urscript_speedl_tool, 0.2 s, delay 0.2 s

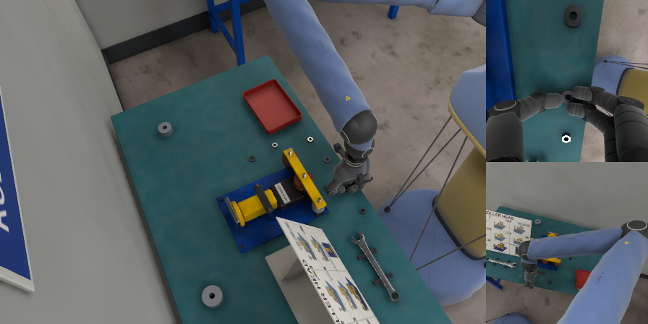R 230 1177 581, 1 100 0, 91 -1 41, 11, tips 0 -19 159, 15 18 161, -15 11 161. Base. Camera 1182, -7 86 51, 100 8 0

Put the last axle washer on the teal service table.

speedl(in_tool([0.003, 0.000, -0.003, 0.00, 0.00, 0.00]), a=5)
rq_move(240)
set_thumb([0.000, -0.020, 0.006])
set_index([0.000, 0.025, 0.019])
set_middle([0.000, 0.005, 0.005])
set_base([0.000, 0.000, 0.00])
